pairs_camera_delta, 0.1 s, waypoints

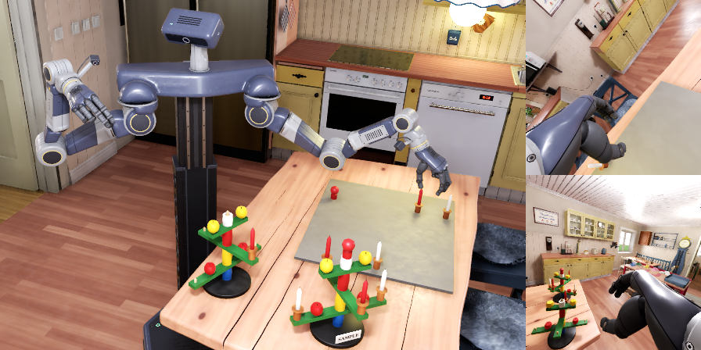R -429 -148 1518, 61 77 19, 25 4 -97, 46, tips 15 16 125, 23 77 126, 6 78 126, -10 40 66, -21 39 59. L 543 42 1767, 3 86 51, -81 -28 51, 45, tips 15 -16 125, 24 -77 126, 6 -77 125, -10 -40 66, -21 -39 60. Base. Camera 1063, 4 -89 -46

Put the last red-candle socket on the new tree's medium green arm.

R: position x=-1 y=+0 z=+0 rotation rx=+0.1 ry=+0.1 rz=+0.1 grip=+1 thumb thumb_x=+0 thumb_y=+0 thumb_z=+0 middle middle_x=+0 middle_y=+0 middle_z=+0 ring ring_x=+0 ring_y=+1 ring_z=-1 little little_x=+0 little_y=+1 little_z=-1 | L: position x=+19 y=+0 z=+45 rotation rx=+0.5 ry=-5.7 rz=-2.4 grip=-1 thumb thumb_x=+0 thumb_y=+0 thumb_z=+0 index index_x=+0 index_y=+0 index_z=+0 middle middle_x=+0 middle_y=+0 middle_z=+0 ring ring_x=+0 ring_y=+0 ring_z=-1 little little_x=+0 little_y=+0 little_z=+0 | base forward=+0 left=+0 turn_left=+0.0
